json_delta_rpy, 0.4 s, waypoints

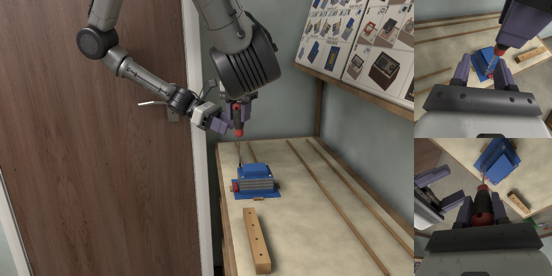R 267 157 231, 0 0 -100, 73 -69 0, 33. L 243 215 186, 75 -55 -36, -59 -81 0, 45. Base. Camera 70 -701 489, 11 93 -34, 99 -14 -5

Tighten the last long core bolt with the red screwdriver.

{"right": {"position": {"x": -0.8, "y": 0.6, "z": -0.9}, "rotation": {"roll": 0.1, "pitch": 0.2, "yaw": -54.6}, "grip": 0.00}, "left": {"position": {"x": -0.5, "y": 0.1, "z": 0.0}}, "base": {"forward": 0.0, "left": 0.1, "turn_left": 0.0}}
